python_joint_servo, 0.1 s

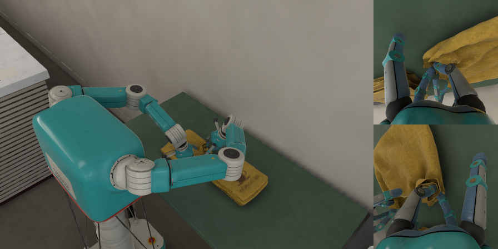R joints 74 45 -77 72 -64 69 -77, 518 -148 839, -17 46 -87, 31 -81 -50, 0, tips 0 -6 124, 85 0 118, 0 6 122, -83 0 119. L joints 86 -3 -78 79 62 -84 30, 380 -151 843, 29 -7 -95, -33 93 -16, 0, tips 0 3 123, 75 0 122, 0 -8 121, -75 0 122. Torso joints 404. Base. Camera -277 -845 1929, 51 55 -67, 73 -69 -1
right.servo_j([1.293, 0.783, -1.342, 1.264, -1.121, 1.197, -1.350])
right.gripper.move(0.000)
right.move_thumb(0.000, -0.006, 0.124)
right.move_index(0.085, 0.000, 0.118)
right.move_middle(0.000, 0.006, 0.122)
right.move_ring(-0.083, 0.000, 0.119)
left.servo_j([1.509, -0.056, -1.366, 1.374, 1.082, -1.470, 0.529])
left.gripper.move(0.000)
left.move_thumb(0.000, 0.003, 0.123)
left.move_index(0.075, 0.000, 0.122)
left.move_middle(0.000, -0.008, 0.121)
left.move_ring(-0.075, 0.000, 0.122)
torso.move(0.404)
base.move(0.000, 0.000, 0.000)

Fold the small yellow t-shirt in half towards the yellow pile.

right.servo_j([1.293, 0.784, -1.341, 1.265, -1.121, 1.198, -1.350])
right.move_thumb(0.000, 0.019, 0.105)
right.move_index(0.085, 0.000, 0.117)
right.move_middle(0.000, -0.025, 0.096)
right.move_ring(-0.086, 0.000, 0.117)
left.servo_j([1.506, -0.052, -1.367, 1.381, 1.076, -1.464, 0.534])
left.move_thumb(0.000, -0.020, 0.104)
left.move_index(0.076, 0.000, 0.122)
left.move_middle(0.000, 0.022, 0.097)
left.move_ring(-0.076, 0.000, 0.122)
